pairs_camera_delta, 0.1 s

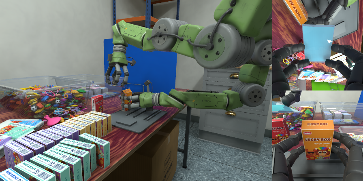R -43 46 825, -84 4 53, 52 -18 83, 61, tips 18 -38 146, 18 39 146, -18 39 146, -18 -38 146. L -94 -21 735, -12 99 -5, 53 2 -85, 52, tips 18 34 132, 18 -33 131, -18 -25 129, -18 25 129. Base. Camera 269, 1 -98 -20

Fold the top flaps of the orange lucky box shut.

R: position x=+0 y=+0 z=+0 grip=+4 thumb thumb_x=+0 thumb_y=-2 thumb_z=+0 index index_x=+0 index_y=+2 index_z=+0 middle middle_x=+0 middle_y=+2 middle_z=+0 ring ring_x=+0 ring_y=-2 ring_z=+0 | L: position x=+0 y=+0 z=+0 grip=-15 thumb thumb_x=+0 thumb_y=-5 thumb_z=-2 index index_x=+0 index_y=+9 index_z=-2 middle middle_x=+0 middle_y=+0 middle_z=+0 ring ring_x=+0 ring_y=+0 ring_z=+0 | base forward=+0 left=+0 turn_left=+0.0
